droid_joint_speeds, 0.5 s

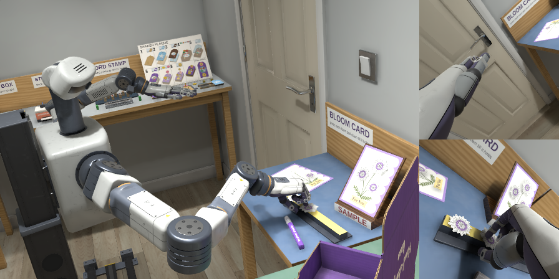R joints 58 76 -65 120 27 -60 71, 576 -371 36, 37 -8 -93, 91 -20 37, 10, tips 15 29 124, 15 64 125, 6 44 74, -10 40 66, -22 39 60. L joints 139 90 -116 128 89 -52 18, 477 301 194, 31 -14 -94, -85 40 -34, 29, tips 55 -104 74, 27 -143 97, 4 -153 102, -17 -145 97, -40 -123 85. Torso joints 552. Base. Camera -103 -1329 757, 37 85 -38, 88 -45 -13

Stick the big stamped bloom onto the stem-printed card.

[0.02, -0.03, 0.01, -0.05, 0.03, 0.01, -0.04, 1.00, 0.000, 0.015, 0.000, 0.002, -0.016, 0.000, 0.000, 0.000, 0.000, 0.000, 0.000, 0.000, 0.000, 0.000, 0.000, 0.00, 0.00, 0.00, 0.00, 0.00, 0.00, 0.00, 0.70, 0.000, 0.000, 0.000, 0.000, 0.000, 0.000, 0.000, 0.000, 0.000, 0.000, 0.000, 0.000, 0.000, 0.000, 0.000, 0.000, 0.000, 0.000, 0.000]
